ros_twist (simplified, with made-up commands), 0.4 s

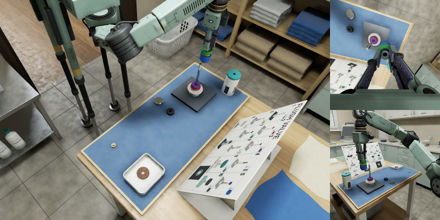R 627 237 253, 0 0 -100, -39 92 0, 20. Base. Camera 1074 -384 804, -44 41 -80, 64 77 5

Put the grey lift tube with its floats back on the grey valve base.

twist: {linear: {x: 0.051, y: -0.112, z: 0.079}, angular: {x: 0.00, y: 0.00, z: 0.00}}
gripper: {position: 0.000}
cmd_vel: {linear: {x: 0.000, y: 0.000}, angular: {z: 0.000}}
